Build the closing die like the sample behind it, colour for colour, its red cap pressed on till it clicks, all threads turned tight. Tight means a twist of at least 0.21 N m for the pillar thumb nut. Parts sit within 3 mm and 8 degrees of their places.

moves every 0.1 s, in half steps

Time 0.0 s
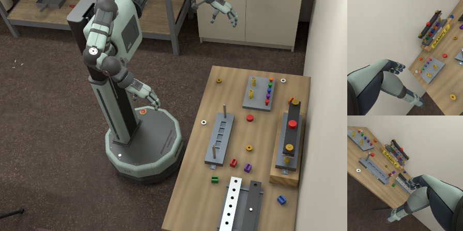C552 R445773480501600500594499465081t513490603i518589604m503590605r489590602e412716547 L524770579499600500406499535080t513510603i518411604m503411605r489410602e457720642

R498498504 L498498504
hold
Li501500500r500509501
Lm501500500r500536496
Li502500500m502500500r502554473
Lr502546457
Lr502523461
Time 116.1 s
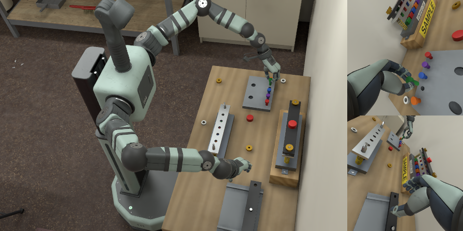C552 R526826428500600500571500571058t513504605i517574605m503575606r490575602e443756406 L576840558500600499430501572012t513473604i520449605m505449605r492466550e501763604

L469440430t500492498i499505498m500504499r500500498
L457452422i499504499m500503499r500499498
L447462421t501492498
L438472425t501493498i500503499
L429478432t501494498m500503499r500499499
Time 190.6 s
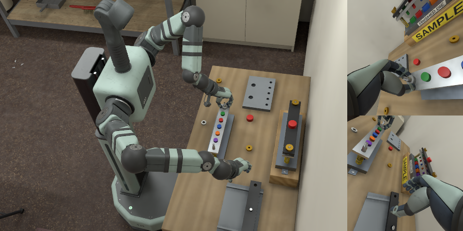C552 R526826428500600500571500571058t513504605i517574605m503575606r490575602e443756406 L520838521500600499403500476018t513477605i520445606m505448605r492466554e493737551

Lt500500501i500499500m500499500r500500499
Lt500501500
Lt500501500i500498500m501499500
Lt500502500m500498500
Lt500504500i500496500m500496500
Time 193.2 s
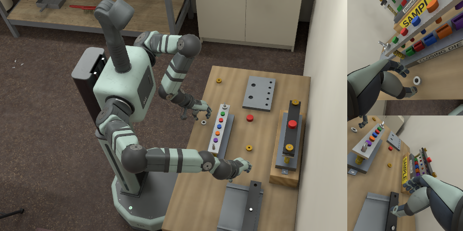C552 R526826428500600500571500571058t513504605i517574605m503575606r490575602e443756406 L494854518500600500403500475036t512485604i520436605m506437605r492466555e488750525

hold
hold
L502518501
L504534500e518542491
L502538501
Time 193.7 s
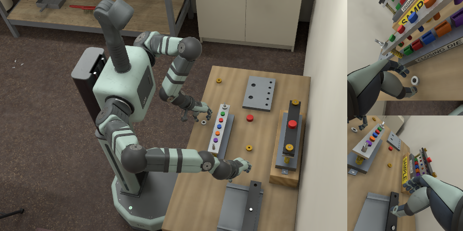C552 R526826428500600500571500571058t513504605i517574605m503575606r490575602e443756406 L494857518500600500403500475036t512485604i520436605m506437605r492466555e489754524

L499532502
L497518501
hold
hold
hold
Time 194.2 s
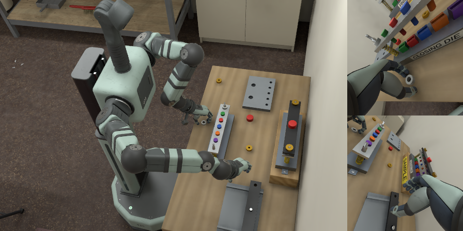C552 R526826428500600500571500571058t513504605i517574605m503575606r490575602e443756406 L494862518500600500403500475036t512485604i520436605m506437605r492466555e490758522

hold
Lt500497500i500503500m500504500
Lt500495500i500507500m500505500
Li500505500m500505500
Lt500496500i500505500m500505500
Lt500497500i500505500m500505500
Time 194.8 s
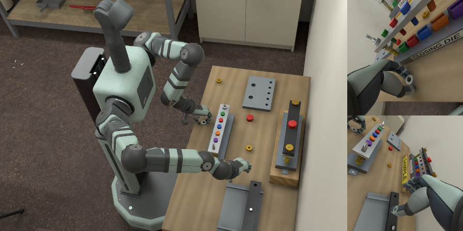C552 R526826428500600500571500571058t513504605i517574605m503575606r490575602e443756406 L494862518500600500403500475025t513480604i520442605m505443605r492466555e490758522

Lt500497500
Lt500497500
Lt500499500i500501500
Lt500496499i500502499m500503499
Lt501492498i499504499m500505498r500500497
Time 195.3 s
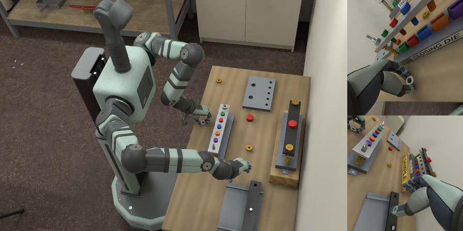C552 R526826428500600500571500571058t513504605i517574605m503575606r490575602e443756406 L494862518500600500403500475019t513478604i520446605m506446605r492466555e490758522

L499486502t500496499i500503499m500503499
L499464502500504500500t500495499m500503499
L501438494500508500500t500494499i500503499r500500498
L503418481500514500500t501493498m499504498r500500498
L505412464500520500500t501492498i499504499m499505498r500500498e479418550
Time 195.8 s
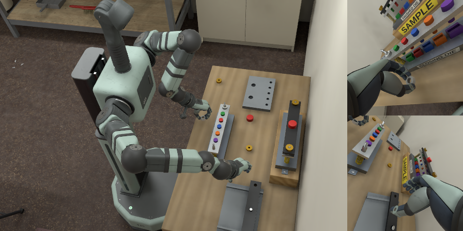C552 R526826428500600500571500571058t513504605i517574605m503575606r490575602e443756406 L495847514500600500401500483017t513477604i520447605m505447605r492466551e488746529

L509414448500526500500r500500498e468424544
L512424434498528499500m500504499r500500498
L513436423498530499500
L517446414500532500500t500492498r500499498
L517456410500534500500e505500507
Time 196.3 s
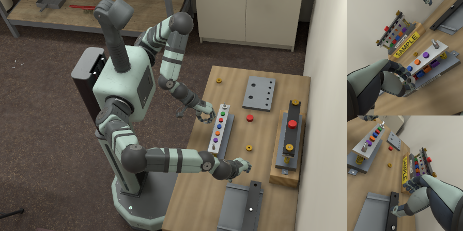C552 R526826428500600500571500571058t513504605i517574605m503575606r490575602e443756406 L499829493500600500401500511017t513477604i520447605m505447605r492465549e482733537

L518466408500536500500e512512499
L517476410500536500500t500491498i499504499m500505498r500499499e508516488
L516484413498536499500
L514492421498536499500
L510502442499530497500
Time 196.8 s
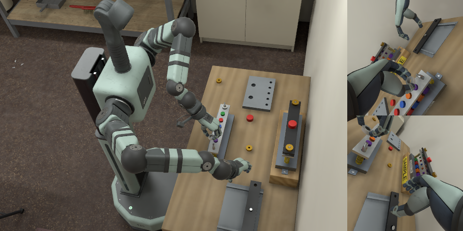C552 R526826428500600500571500571058t513504605i517574605m503575606r490575602e443756406 L503824471499600500409499541017t512477604i520447605m505447605r492464547e484736535

L505508469499522497500
L499508488498514499500t500493498
L500502500m500504499
Lt500493499
Li500503500
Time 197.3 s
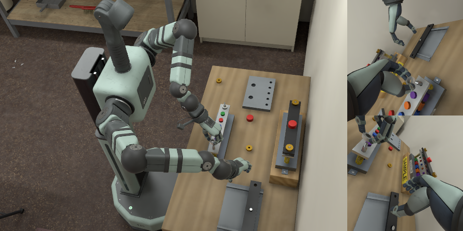C552 R526826428500600500571500571058t513504605i517574605m503575606r490575602e443756406 L504826466500600500414500551017t512477604i519447605m505447605r492464547e485738534

hold
Lt501494499
Lt500496499i500502499m500503499
Lt500497499i500501499m500502499r500500501
Lt500498499r500501502
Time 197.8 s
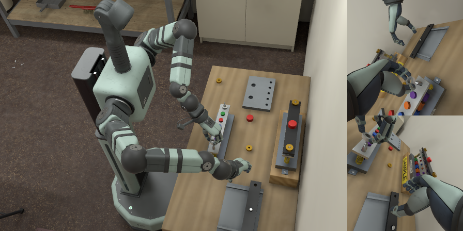C552 R526826428500600500571500571058t513504605i517574605m503575606r490575602e443756406 L504826466500600500414500551018t512478604i520447605m505447605r492464548e485738534

L499500502t500499500i499500500m500501500r500501503
L502502501501500503500t500497499r500501503
L502506501t501494499i500502500m500503499
L501510503r499500500
L499514502500500500500i500503499m500504498r500500499
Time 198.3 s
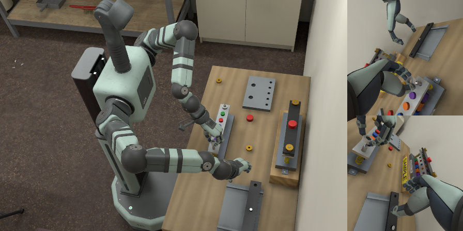C552 R526826428500600500571500571058t513504605i517574605m503575606r490575602e443756406 L505828466499600501414499551018t513477604i520447605m506447605r491465551e486739533

L496518503t500495499
L496520503t500496499m500503499
L498518504
L499518502
L498520504t500494499
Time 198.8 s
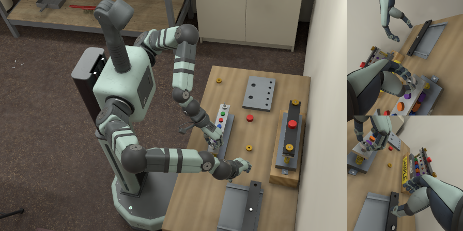C552 R526826428500600500571500571058t513504605i517574605m503575606r490575602e443756406 L505833466499600501414499551018t513478604i520448605m506447605r492465550e487742531

L498518504
L498518504
L496514503t500495499
L496510503
Lt500496499i500502500
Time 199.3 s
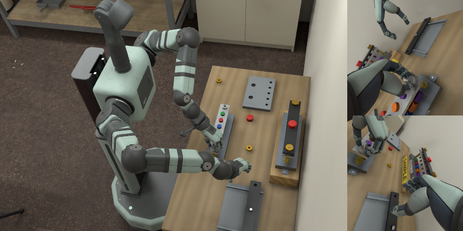C552 R526826428500600500571500571058t513504605i517574605m503575606r490575602e443756406 L505838466499600501414499551018t512477604i520447605m506447605r492465550e487745529

Lr500500501
Lt500497499
hold
L499500502t500498500i499502500r500500501
Lm499503499r500500501
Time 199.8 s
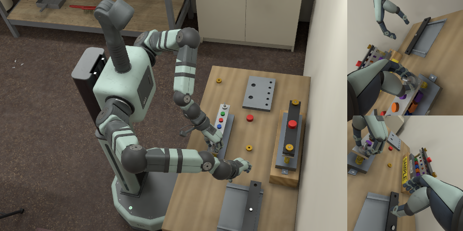C552 R526826428500600500571500571058t513504605i517574605m503575606r490575602e443756406 L505838466499600501414499551018t512478604i520447606m506447605r492465551e487745529

R499500502500504500500 Lt500499500i500501500m500501500
R501502498500512500500 Lt500499500i501500500m500499500r500500499
R502508492500520500500 Lt500500499i501499500r500500499
R506516485498528499500 Lt500501500i500498500m500499500
R511524479498534499500 Lm500499500
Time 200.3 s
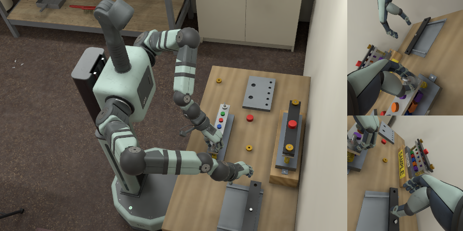C552 R527829425500600500582500557058t513504605i517574605m503575606r490575602e442757405 L505838466499600501414499551020t512479604i521446606m506445606r492465551e487745529

R513528475500534500500 L498498504t500502500i500498500m500498500
R512530472500534500500 Lt500505500i500495500m500494500
R513532471500536500500 Lt500507500i500491500m500491500r500500502
R515532472498534499500 L500488504500502500500r500501504
R515530472498534499500 L503468508500506500500t500502500
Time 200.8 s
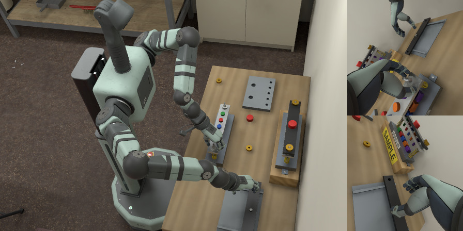C552 R532838416500600500596500527058t513504605i517574605m503575606r490575602e443762404 L505836466499600501415499552036t512485604i521437606m506437606r492466553e487744530

R514530473500534500500 L517458529500512500500
R514532473500534500500 L536460557500520500500r500500502e535478581
R514530473498536499500 L551468576500524500500r500500501
R516530474497536501500 L555478585500524500500
R513528475497534501500 L557484586500522500500
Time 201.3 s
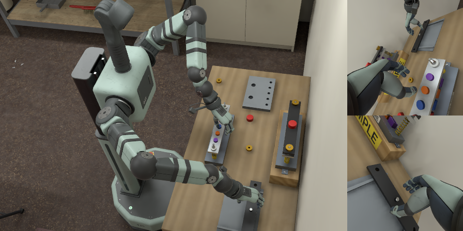C552 R536847408500600500600500494058t513504605i517574605m503575606r490575602e448766406 L517827484499600501426499568036t512485604i521436606m506436606r492466555e495738553

R507524477500532500500 L555488585500522500500
R504516484500528500500 L555490585500522500500
R502508492498520499500 L555490585501522498500
R501500498498512499500 L556492588501520498500e507526596
L556494588500520500500
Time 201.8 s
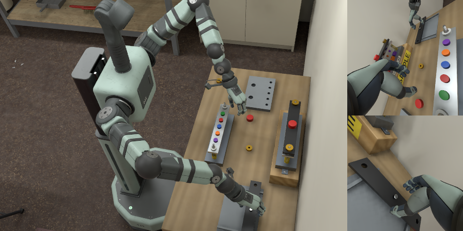C552 R538851405500600500597500474058t513504605i517574605m503575606r490575602e452769407 L533825506500600501441499581036t512485604i521436606m506436606r492466555e498741582

L557496586500522500500
L557494586500522500500
R497500501 L555496585500522500500
L555498585501522498500
L556498583501522498500
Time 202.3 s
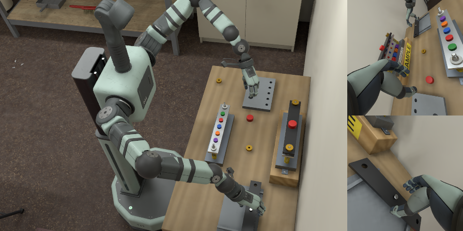C552 R538851405500600500597500474058t513504605i517574605m503575606r490575602e452769407 L549824530500600500460500592036t512485604i521436606m506436606r492466555e496747599

L553498579500524500500
L542500567500522500500
L525498542501518498500
L511498522501512498500
hold
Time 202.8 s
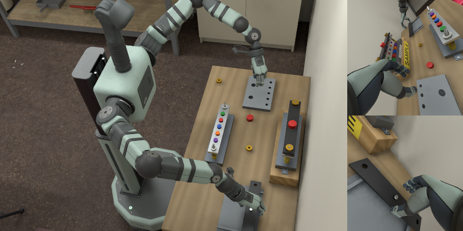C552 R538851405500600500597500474058t513504605i517574605m503575606r490575602e452769407 L557824542500600500475500597036t512485604i521436606m506436606r492466555e497750602

hold
L496498498500500500500
hold
hold
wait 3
L496500498
